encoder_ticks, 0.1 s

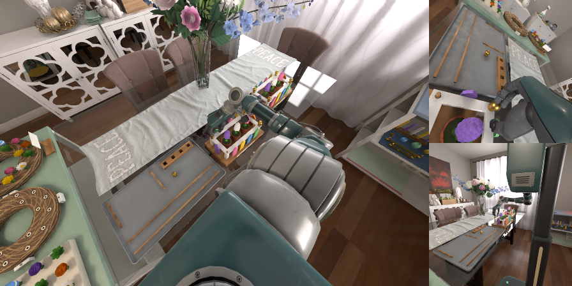R joints -14 50 13 97 87 -77 -73, 382 -357 137, 3 1 -100, 40 92 3, 28, tips 14 24 125, 24 68 125, 6 68 125, -10 41 64, -22 40 57. Torso joints 810. Base. Head -46 60. Camera 96 -52 755, 35 -36 -87, -72 -69 0
1894,2621,2193,3155,3043,1177,1212,28,14,24,125,24,68,125,6,68,125,-10,41,64,-22,40,57,810,0,0,2048,1524,2733

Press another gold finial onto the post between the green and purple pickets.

1899,2612,2176,3133,3032,1184,1195,30,15,24,125,24,69,126,6,69,126,-10,41,66,-22,40,59,810,0,0,2048,1525,2733
